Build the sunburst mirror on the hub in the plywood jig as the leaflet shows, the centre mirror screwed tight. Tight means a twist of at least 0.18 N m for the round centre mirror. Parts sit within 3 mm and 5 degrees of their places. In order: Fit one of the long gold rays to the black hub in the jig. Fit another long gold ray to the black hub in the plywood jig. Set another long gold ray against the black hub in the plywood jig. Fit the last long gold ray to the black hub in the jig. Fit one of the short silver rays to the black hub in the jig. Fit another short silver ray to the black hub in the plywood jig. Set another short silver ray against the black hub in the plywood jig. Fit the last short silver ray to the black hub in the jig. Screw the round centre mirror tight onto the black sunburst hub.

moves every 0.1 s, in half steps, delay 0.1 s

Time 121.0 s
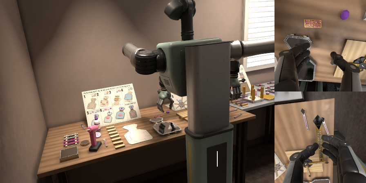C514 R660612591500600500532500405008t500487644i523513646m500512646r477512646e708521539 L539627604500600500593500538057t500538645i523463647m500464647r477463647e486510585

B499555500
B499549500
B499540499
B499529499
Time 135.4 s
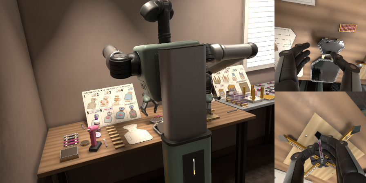C514 R618637595500600499452499412004t500488644i523508647m500510646r477511646e671528559 L512627594500600500593500538057t500538645i523463647m500464647r477463647e455510574

hold
hold
R499498498
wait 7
R499500498
R499504498499500498500t500523488
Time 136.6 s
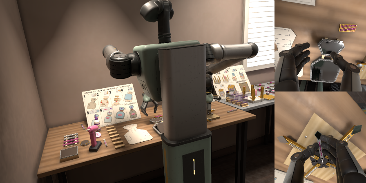C514 R618638594500600500451500413004t500488644i523508647m500510646r477511646e671528559 L512627594500600500593500538057t500538645i523463647m500464647r477463647e455510574

R499506498
R497506499
R499506498
R499506498
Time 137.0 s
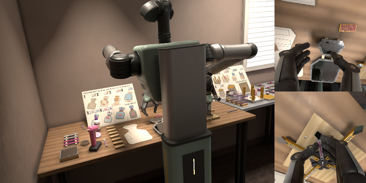C514 R618639595500600500451500413004t500488644i523508647m500510646r477511646e671529560 L512627594500600500593500538057t500538645i523463647m500464647r477463647e455510574

R499504498
hold
hold
R499500496t500512495i500492497m500493497r500493497
